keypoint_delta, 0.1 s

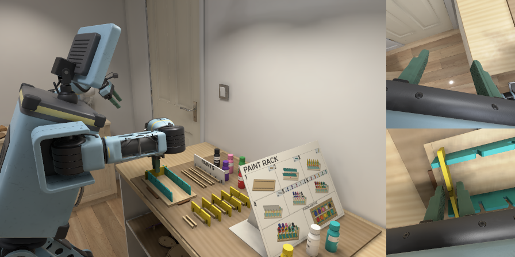R -190 589 1191, 0 100 0, 55 0 -84, 20. L -422 312 1470, 48 82 32, 13 29 -95, 70. Base. Camera 651, 0 30 95, 100 1 0

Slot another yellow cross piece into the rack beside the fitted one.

R500478499 L500500500 B500500500
